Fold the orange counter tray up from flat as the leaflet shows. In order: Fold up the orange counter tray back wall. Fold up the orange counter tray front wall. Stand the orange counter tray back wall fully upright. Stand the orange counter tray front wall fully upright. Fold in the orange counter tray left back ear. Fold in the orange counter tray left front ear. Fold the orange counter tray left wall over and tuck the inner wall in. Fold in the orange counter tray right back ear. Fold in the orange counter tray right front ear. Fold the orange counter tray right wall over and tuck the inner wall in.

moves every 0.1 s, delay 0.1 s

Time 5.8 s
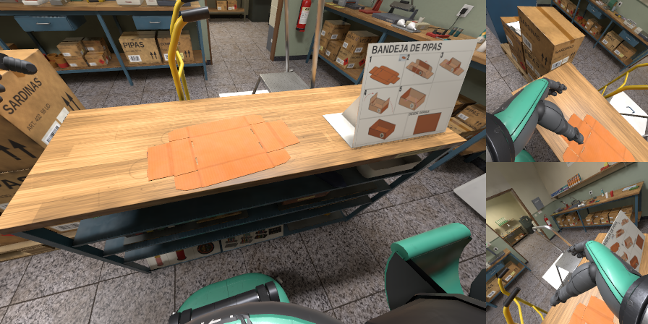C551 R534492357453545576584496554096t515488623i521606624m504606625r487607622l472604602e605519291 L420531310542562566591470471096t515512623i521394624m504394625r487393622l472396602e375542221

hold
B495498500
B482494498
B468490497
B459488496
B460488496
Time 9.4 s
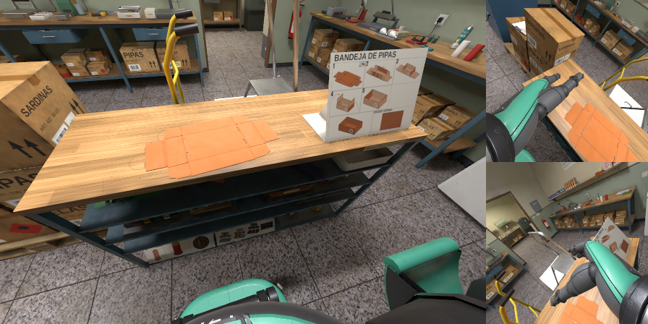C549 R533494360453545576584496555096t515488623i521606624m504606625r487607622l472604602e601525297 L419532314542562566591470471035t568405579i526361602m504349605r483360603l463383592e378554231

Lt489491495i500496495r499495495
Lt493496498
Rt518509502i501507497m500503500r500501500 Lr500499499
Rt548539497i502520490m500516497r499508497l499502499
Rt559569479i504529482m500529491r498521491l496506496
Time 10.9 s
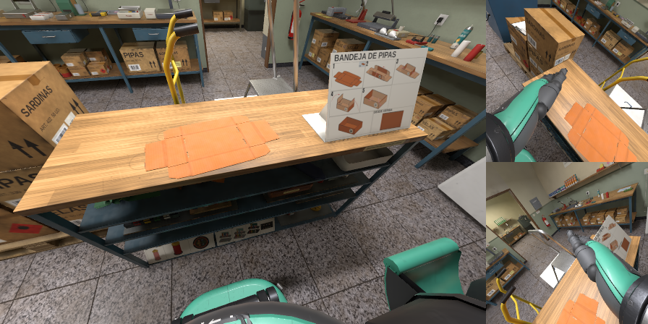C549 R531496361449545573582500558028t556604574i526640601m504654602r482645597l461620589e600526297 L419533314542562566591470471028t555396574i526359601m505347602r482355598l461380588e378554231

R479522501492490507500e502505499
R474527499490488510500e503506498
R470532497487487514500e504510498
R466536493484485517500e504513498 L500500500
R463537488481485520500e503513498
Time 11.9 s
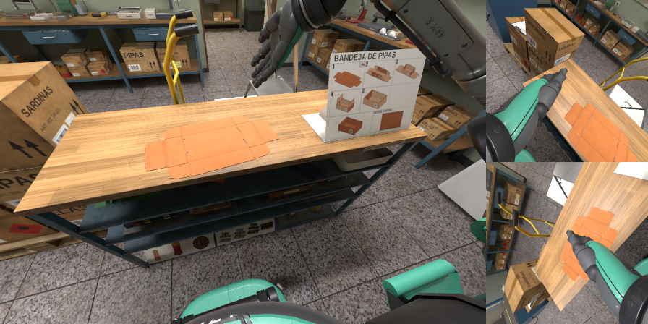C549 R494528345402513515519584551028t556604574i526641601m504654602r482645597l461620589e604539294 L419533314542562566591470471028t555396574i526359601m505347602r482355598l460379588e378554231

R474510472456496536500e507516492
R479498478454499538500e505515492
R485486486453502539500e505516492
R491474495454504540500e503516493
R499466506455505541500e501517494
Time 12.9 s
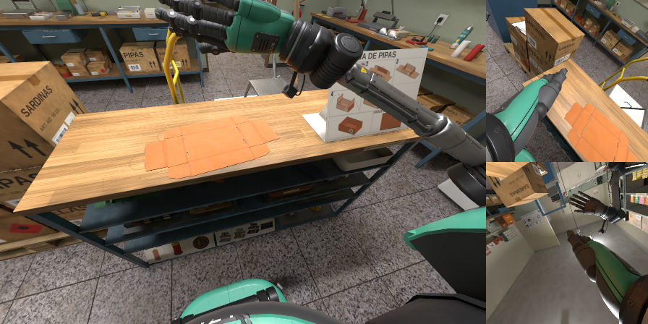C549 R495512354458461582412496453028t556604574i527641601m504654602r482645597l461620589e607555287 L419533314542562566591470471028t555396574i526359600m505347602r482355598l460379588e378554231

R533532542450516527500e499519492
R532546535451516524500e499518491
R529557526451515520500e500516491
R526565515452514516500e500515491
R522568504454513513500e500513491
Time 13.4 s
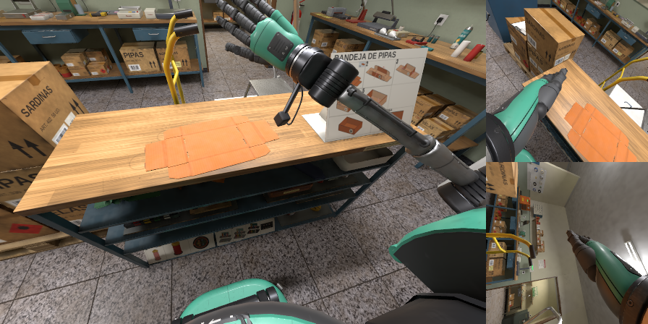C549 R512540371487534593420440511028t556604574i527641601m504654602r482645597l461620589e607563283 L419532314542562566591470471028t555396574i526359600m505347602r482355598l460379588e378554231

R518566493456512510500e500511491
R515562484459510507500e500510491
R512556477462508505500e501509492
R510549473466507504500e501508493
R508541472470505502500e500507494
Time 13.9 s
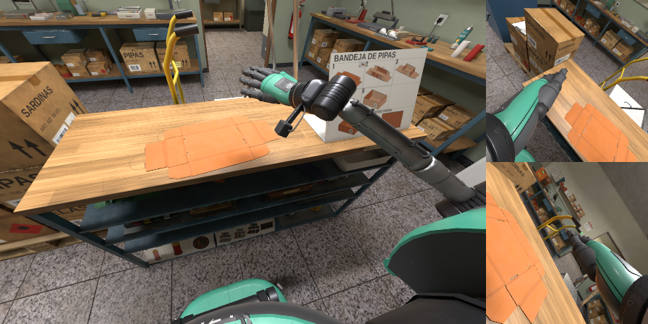C549 R520573361491587549435458563028t556604574i527641601m504654602r482645597l461620589e608568278 L419532314542562566591470471028t555396574i526359600m505347602r482355598l460379588e378554231

R507534473474504501500e500506494
R506526474478503500500e500504495
R504520477482502500500e500504496
R503513483487501500500e500503498
R502509489492501500500e500502498
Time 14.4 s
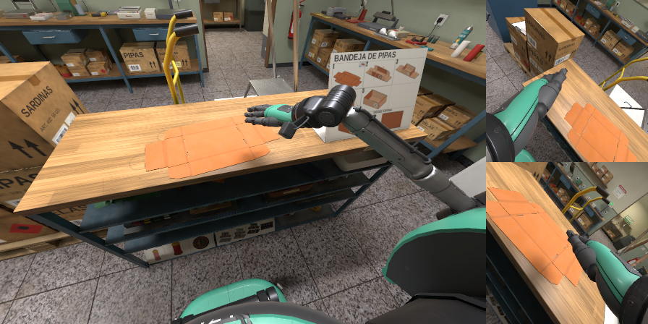C549 R523587347491599514439483577028t556604574i527641601m504654602r482645597l461620589e608571275 L419532314542562566591470471028t555396574i526359600m505347602r482355598l460379588e378554231

R501504495496500500500
hold
hold
hold
R500502501 L506509501500506504500e495494486
R500504502 L512518502500513509500e493494477
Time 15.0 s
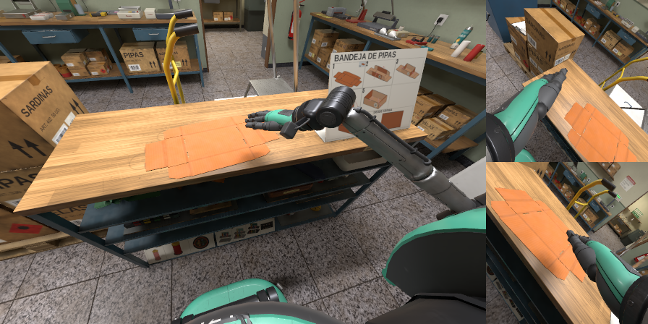C549 R523589345491599511439486578028t556604574i527641601m504654602r482645597l461620589e608571275 L419533314542562566591470470028t555396574i526359600m505347602r482355598l460379588e378553229

R499506503 L516525504501516511500e497500480
R499507503 L518526507501516511500e499505487
R499508504 L517528509500516511500e502510493
R499509504 L516528509500516510500e503514496
R499508503 L515528510501516510500l500497497
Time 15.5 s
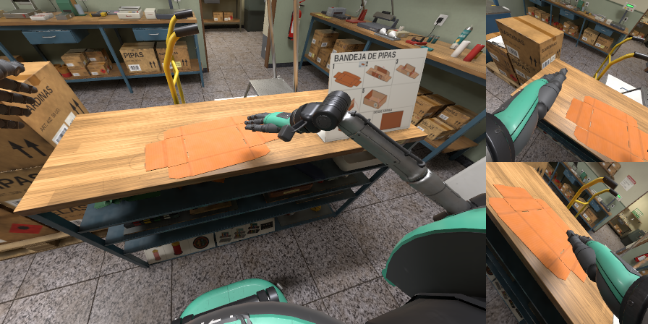C549 R522592347491599511439486578028t556604574i527641601m504654602r482645597l461620589e607573275 L428547317547570553582488444028t555396574i526359600m505347602r483355598l460379587e377557223

R499508503 L514528510501516511500
R500507503 L512526510501516511500
R500508503 L511527510501516510500
R499508503 L510527511501515510500
R498508504 L510527512501515511500l500501500
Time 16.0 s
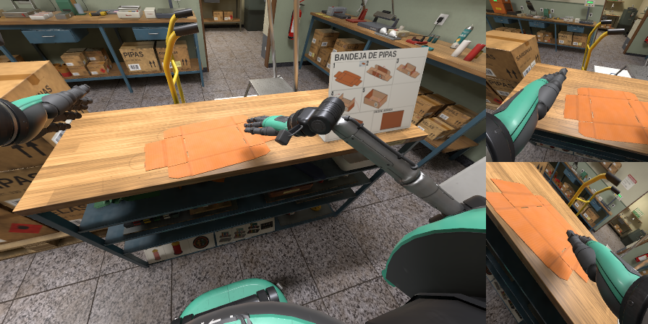C549 R522596349491599511439486578028t556604574i527641601m504654602r482645597l461620589e606574274 L435562321547579540563503422028t555396574i526359600m505347602r483355598l460376584e379560222

R499508504 L509527512500515511500
R500507504 L508527513500516510500l500501501
R499507503 L506526513501516510500
R499508503 L506526514501516510500
R499508503 L505526515501515511500
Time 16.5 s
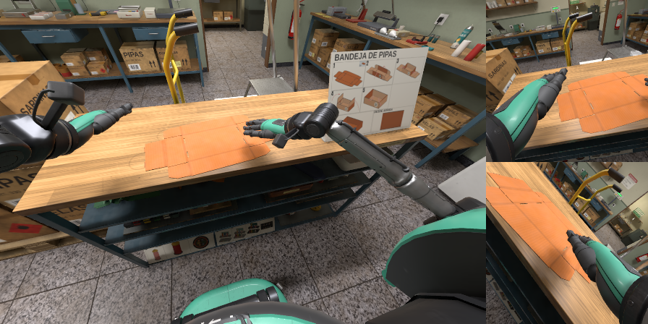C549 R522601351491599511439486578028t556604574i527641601m504654602r482645597l461620589e605576274 L439577328540587528535514407028t555396574i526359600m505347602r483355598l460377585e381565225

R499508503 L504525515501515511500
R499507504500501499500 L503525516501515511500
R499507504 L503526517501516510500
R499507503500500500500 L502526517501516510500
R499508503 L501526517501515511500
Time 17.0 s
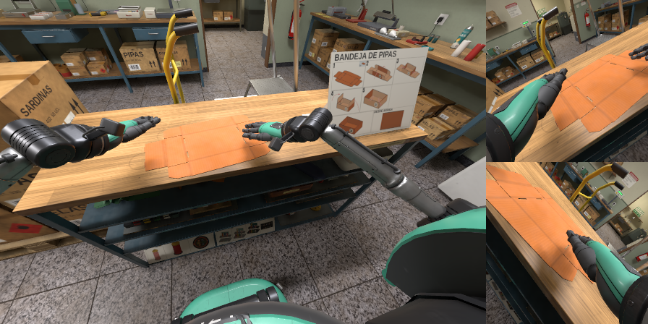C549 R521605352492599511439487578028t556604574i527641601m504654602r482645597l461620589e603577275 L441591336530594519503519402028t555396574i526359600m505347602r483355598l460377586e384569232

R500508503 L500526517501515511500
R500508503 L499527517501516510500
R499507503 L497526516501516510500
R499506503 L494524513501515511500
R499505502 L490519510501515511500
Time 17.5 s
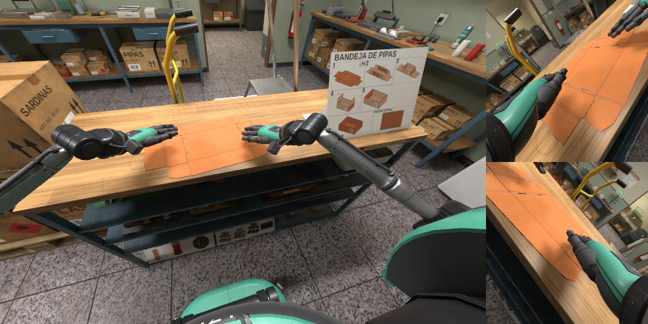C549 R521609354492599511439486578028t556604574i527641601m504654602r482645597l461620589e602579275 L440605344516598513471517406028t555396574i526359600m505347602r483355598l460377586e388570240

R500504501 L488513507501515510500
L492507504501509506500
R500500500
L500500500500500501500
L500500499
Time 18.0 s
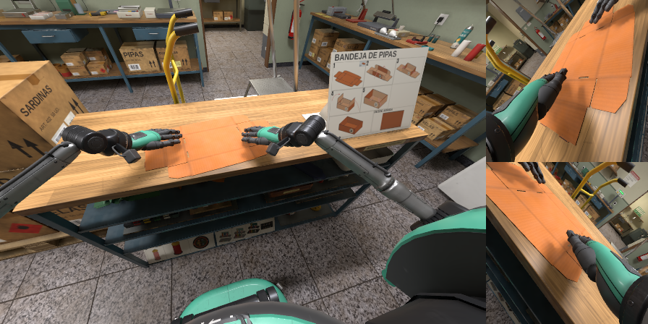C549 R521611355492599511439486578028t556604574i527641601m504654602r482645597l461620589e601579274 L436611347507599513454514412028t555396574i526359600m505347602r483355598l460377586e389570243

R501501500 L500501499500500500500
R504508500 L502508499
R506515500 L503515498
R505516500 L503517498
R502513500 L502513500
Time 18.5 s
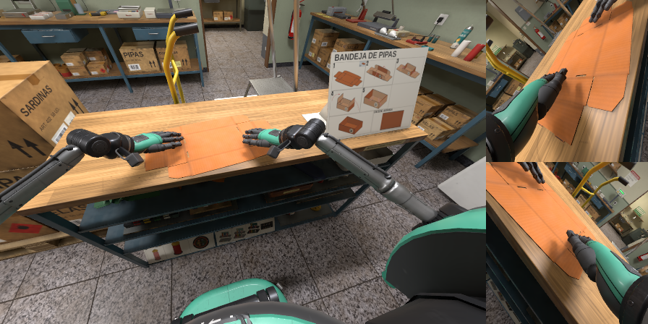C549 R522615355492599511439486578028t556604574i527641601m504654602r482645597l461620589e602580273 L437615346506599512454514412028t555396574i526358600m505347602r483355598l460377586e390571242

R500510500 L500511500
R500509500 L500509500
R500508500 L500507499
R500506500i500502497m500498502 L500505500i501499498m499501502
Li501499498m500502503
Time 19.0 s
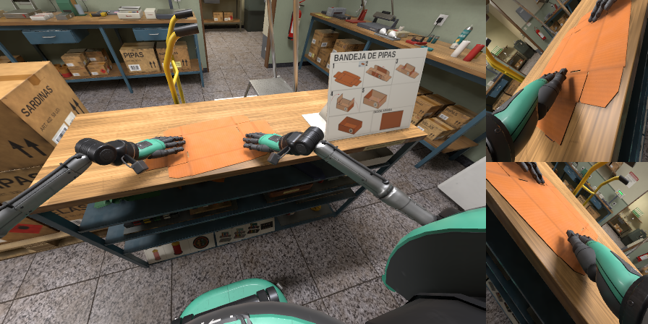C549 R522618356491599513439484578030t556604574i527643598m504655600r482645597l461620589e602581272 L437619347507599514454516413030t555396574i526357598m504345600r482355597l460377586e391573242

Ri500501497m501497504
Ri500501497 L500504500i501499498m500503504
Ri500501497m501496505r500499501 L500508500e501498502
R500503500498499498500i500501496m501496504 L499512499498499501500i501499497m500504504e501499501
R499503500498497498500 L499512491497497501500i501500497m500505505
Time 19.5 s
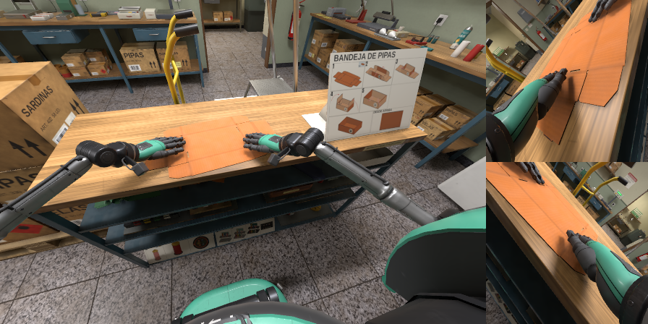C549 R522619356491599513439484577031t556604574i527644597m504655600r482645597l461620589e602581272 L437620347507598516455517413031t555396574i527356596m505344599r483354597l460377586e390573242

R497504499498495499500i500501496m501496505 L499511482496495501500m499505505r499500500
R495503497498492499500i500500501 L498509474496493501500i501502499
R493502495498490498500i500498503m502495506 L498507468496491501500i501500498m500506507
R492502495498490498500i500498504r501499501 L498507465496490501500i501502501
R491503495498489499500i500499501m503493507 L499507464496490501500i501502502m501507509r501503504
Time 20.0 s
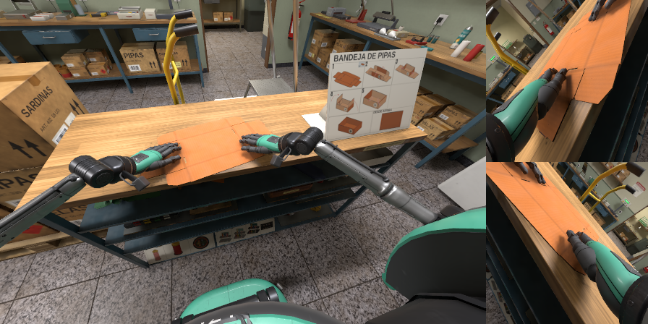C549 R520619354489599512429484569030t556604574i527643596m503655600r482645597l461620588e602579273 L436621335506598517467518407033t555396574i527354591m504342595r482352593l460377586e386572230

R491503496498489499500i500501500 L500506465496490501500i500502503m501508510r501504505
R491503496498490498500i500500501m504493507 L500506467496490501500i500502504m501509511
R492503496498491498500m504494507 L500506472496492500500i500502504m501510512r501505505
R493504497497492498500i500499501m504493507 L500507477495494500500i500503504m500511512r500505506
Rm504493508 L500507486495496500500i500503504m500512513r500507507
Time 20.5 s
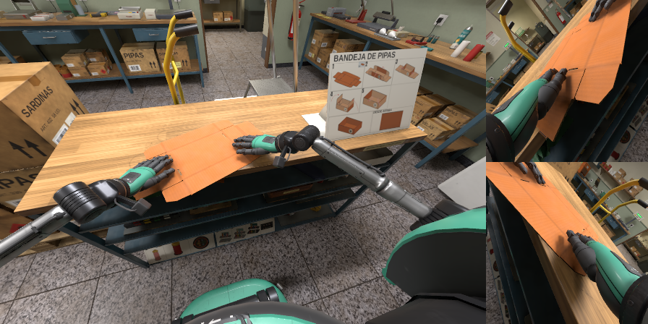C549 R516619353487599510419484557030t556604574i527644597m503654600r483645597l461621588e601579276 L436621320503598518482518403032t555396574i528355593m504343597r482353594l460377586e382570218

R498504498i500498502 L499507493i499503504m500512513
R499504498498499498500i500500499m504493508 Li499503505r501507507
Rm504493508 Lm501512513
R499502499l499502497 L498506497m501513513
R499493498 L498493497i499503505m501513514
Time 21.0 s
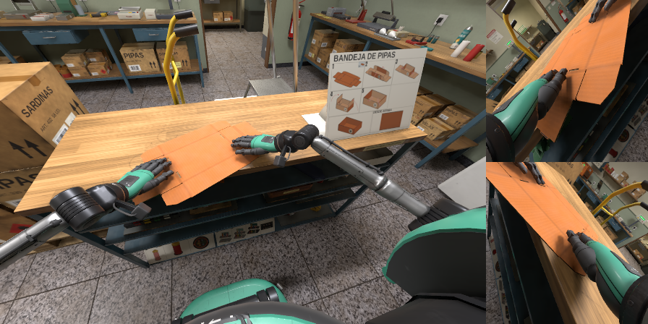C549 R515618353487599510419484556030t556604574i527643596m504654601r483645598l461621588e600579276 L436620319503598518483518403031t555396574i527356596m504344599r482355597l460377586e382570217

R499481497m504492508 L499479498495498500500m501513514r500505506
R497472491498497497500 L500471504495496497500i499501502m500513513
R495469482498496496500m499502498 L500469513496493494500i500499498m500504504r500498498
R488475469498495496500m497506494 L502472525497491492500i500499499m499494494r500496496e505504525
R480482460498495496500m497506494 L503475535498490491500i500500499m499492492r500496496
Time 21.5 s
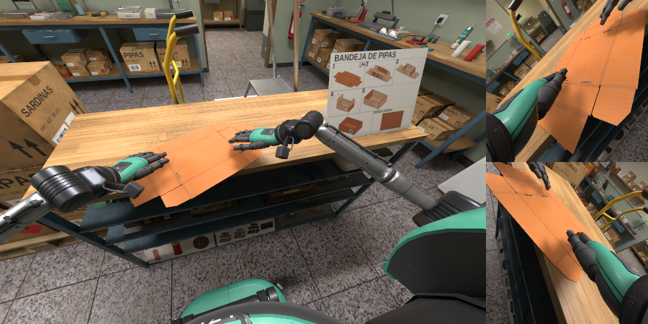C549 R513606344492599506415490552028t556604574i527643596m506650606r483645598l460620588e602575278 L437607324509599513493513401023t555396574i526359600m505356612r483358600l460377586e382569223

R475489456497495496500i500500501m498504496 L504480541498491491500i500501500m499492492r500497497
R473494455497496496500 L504484544498491491500i500498498m500494494
R472497455498496496500 L504487546498491492500i501497497
R471499455498495497500 L505490546499491492500
R472500455498495497500 L505492546499490492500i500498498
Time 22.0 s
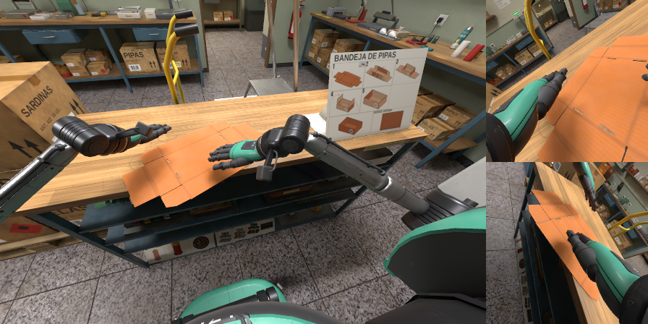C549 R499603320498600502411498545030t556604574i527643597m504654602r483645598l460620588e597579280 L440599347523597511511508401029t555396574i527357598m504347602r483355597l460377586e393574244

R473502456498495496500 L505493546499490492500
R476504459498495496500 L505494543499490492500
R480507464497495497500 L505496539499490492500
R487509473498495497500 L504497532500490492500i500501501
R494510482498496497500 L504498524500491493500
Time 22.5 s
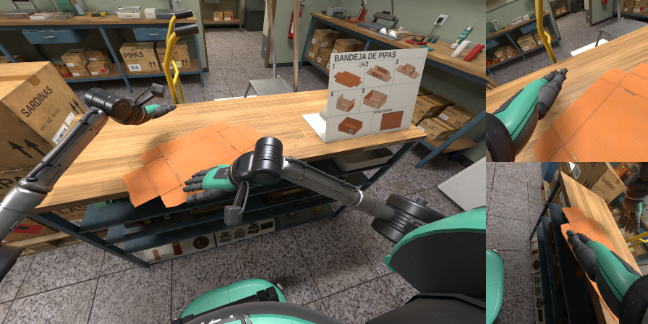C549 R488606301505600499407505537030t556604574i527643597m504654602r483645598l460620588e586586282 L444596368536593512529501404030t555396574i527355596m504347602r483355597l460377586e406573261

R498507490 L502499513500494496500
R500503496499499499500
hold
hold
Li500501501
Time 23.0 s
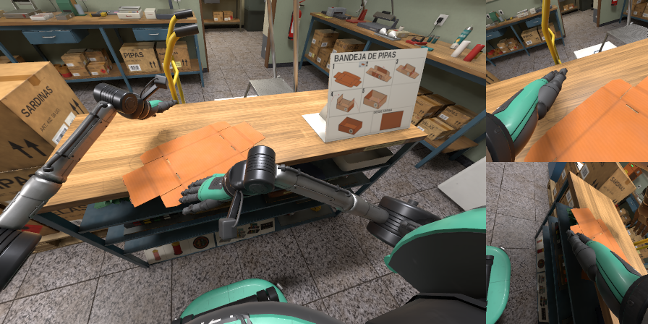C549 R487607298507600497407508535030t556604574i527643597m504654602r483645598l460620588e585587282 L445596372538591514534500406030t555396574i527356596m504347602r483355597l460377586e408573263

Lt501501500i500507507m500504503r500501501
Lt504503502i498531516m500521514r501511509l500503503
Lt508505502i497549511m500546516r502534517l503518511
Lt508506504i497550500m500555507r503550510l506539512
Lt506505503i499533493m500542497r503546500l507546503
Lm500523494r502532492
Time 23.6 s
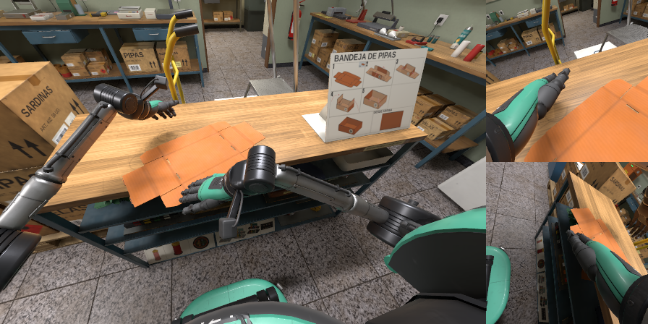C549 R487607298507600497407507535030t556604574i527643597m504654602r483645598l460620588e585587282 L445596372538591514534500406000t563402577i523410608m504399617r485398613l465406599e408573263

Lr501516495l502515495
Lt501501501m500506497r500508498l501505497
R500501500 L500500500t500501501l500503498
R500506500 L500505500
R501512500 L499511500l500501499
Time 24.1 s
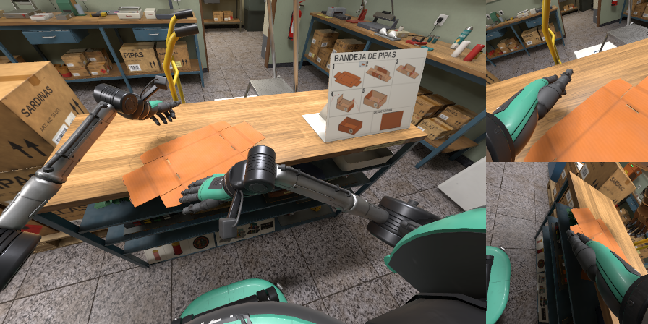C549 R487608298507600497407507535030t556604574i527643597m504654602r483645598l460620588e586587282 L444596372538591514534500406000t564404580i523419605m504416611r487421606l468431592e408573263

R501515500 L499517499
R501515500 L499519499
R501512500m500499501 L499518499e498504496
R500508500m500499501 L500516499
R500504500m500499500 L499513499
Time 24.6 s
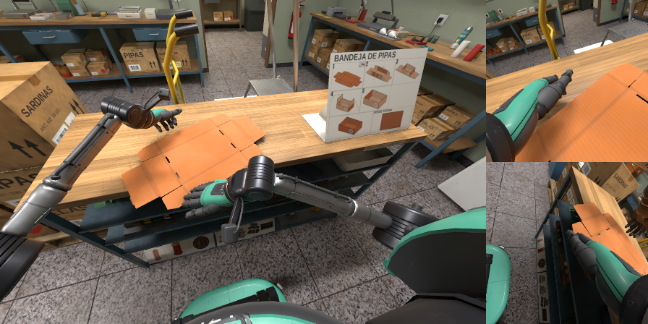C549 R488615298507600497407507535030t556604574i527643597m505654601r483645598l460620588e587588279 L444605371538591514534500406000t564404580i523419605m504416611r487421606l468431591e408575261

L500510498
L505505493
Rm499499501 L510502487
L511500485
R500498500 L510500486
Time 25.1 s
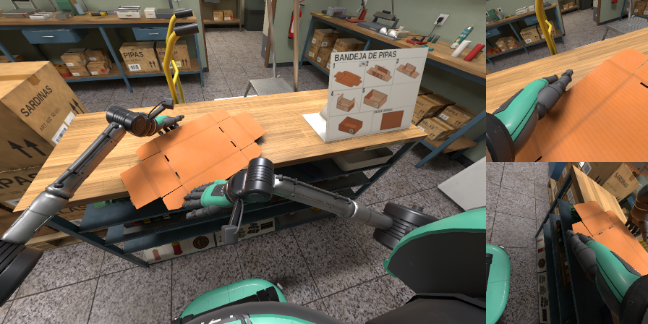C549 R488615298507600498407507535030t556604574i527643597m504654601r483645598l460620588e588588279 L447608368538591514534500406000t564404580i523419605m504416611r487421606l468431591e407578258

R500485504m500499502 L507499492
R501470511500499499500m500498502
R501464525m500500501
R501467538499498499500 L500500500500501500500
R502475548m500501499 L499500500502503501500
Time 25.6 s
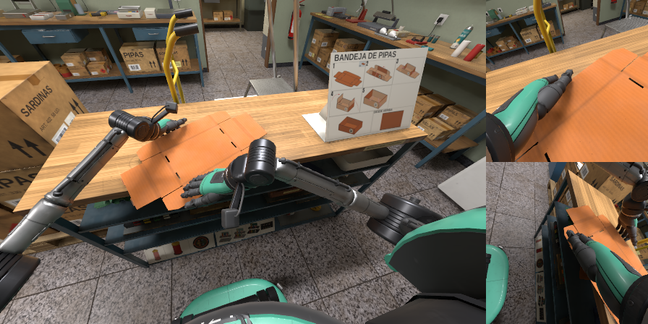C549 R488603306508600498406508534030t556604574i527643597m504653602r483645598l460620588e584584287 L449608365538591514534500406000t564404580i523419605m504416611r487421606l468431591e407579257

R503484553500498499500 L498501500503506503500
R503492556 L498501499504507503500
R502499555500499500500 L498500499504507503500
R501508550500499500500 L498501499504507503500
R501516542500499499500 L498501500504507503500
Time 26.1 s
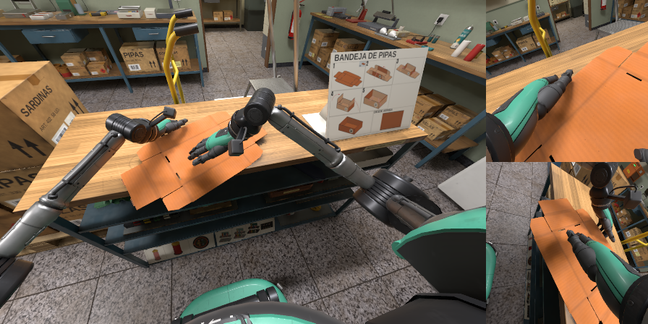C549 R490598334509600497405510531030t556604574i527643597m504654602r483645598l460621588e577578296 L448609365535592515523507403000t564404580i523419605m504416611r487421606l468431591e405579255

R500520528501498499500 L498501500503507503500
R500522515 L498501500503506503500
R501523505501499500500 L499500499502504502500
R502522500
R504524497m499498503 Li500501499
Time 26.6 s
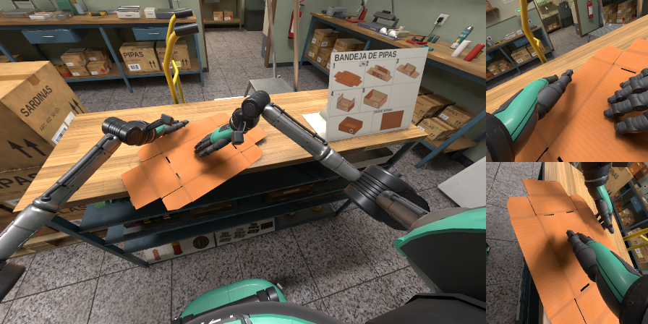C549 R490609345509600497404510528031t556604574i527643597m505656599r483645597l460621588e575579295 L447610365533593516513513402000t564404580i523419606m504416611r487421606l468431591e404578254

R506525496m499497504 L501498501501500500500
R506520497 L500497501
R504513497m500495507r500498503
Rm500494508
Ri501497504m500493509r500496505 Li500500498
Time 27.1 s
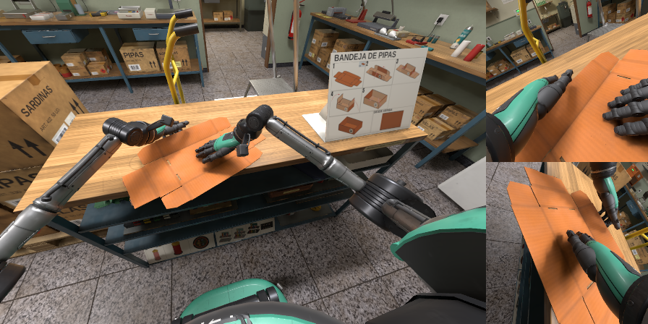C549 R491614344506600499404506528034t556604574i526646594m504660593r482648594l460621588e578581292 L447610365533593516513513402000t564404580i523420606m504416611r487421606l468431591e404578254

Ri501496504m500491511r500496505 L500497500501500501500
L503494496502500503500
Ri501496504m500488514r500495505 L506490492504499505500i501499498
Ri501496505m500486516r500494506 L510487488505498505500
Ri501497504m500485516 L513487485506498504500
